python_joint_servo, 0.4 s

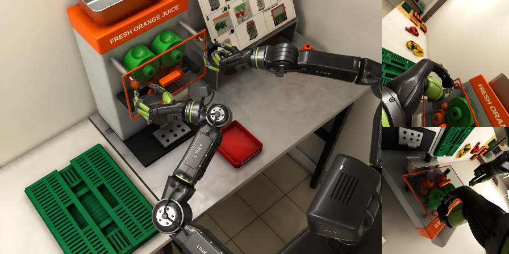R joints 145 34 -126 87 -64 20 85, 640 -122 404, 100 0 1, 0 90 -44, 26, tips 15 27 124, 24 68 126, 6 67 125, -10 43 56, -22 42 51. L joints 93 11 -59 84 -10 -110 151, 637 133 404, 100 1 1, 1 -100 9, 26, tips 14 -25 124, 24 -66 125, 7 -66 126, -10 -43 56, -22 -42 51. Torso joints 309. Base. Camera -82 515 1305, 48 -36 -80, -62 -78 -2
right.servo_j([2.524, 0.587, -2.205, 1.510, -1.117, 0.340, 1.490])
right.gripper.move(0.026)
right.move_thumb(0.015, 0.027, 0.124)
right.move_index(0.024, 0.068, 0.126)
right.move_middle(0.006, 0.067, 0.125)
right.move_ring(-0.010, 0.043, 0.056)
right.move_little(-0.022, 0.042, 0.051)
left.servo_j([1.624, 0.186, -1.022, 1.470, -0.166, -1.916, 2.641])
left.gripper.move(0.026)
left.move_thumb(0.014, -0.025, 0.124)
left.move_index(0.024, -0.066, 0.125)
left.move_middle(0.007, -0.066, 0.126)
left.move_ring(-0.010, -0.043, 0.056)
left.move_little(-0.022, -0.042, 0.051)
torso.move(0.309)
base.move(0.000, 0.000, 0.000)

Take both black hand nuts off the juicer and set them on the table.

right.servo_j([2.584, 0.629, -2.439, 1.732, -0.733, -0.358, 1.688])
right.gripper.move(0.011)
right.move_thumb(0.016, 0.043, 0.120)
right.move_index(0.023, 0.058, 0.123)
right.move_middle(0.006, 0.061, 0.124)
left.servo_j([1.677, 0.390, -1.320, 1.699, -0.256, -1.795, 2.304])
left.gripper.move(0.011)
left.move_thumb(0.016, -0.043, 0.119)
left.move_index(0.022, -0.057, 0.123)
left.move_middle(0.006, -0.058, 0.123)
left.move_little(-0.021, -0.041, 0.052)
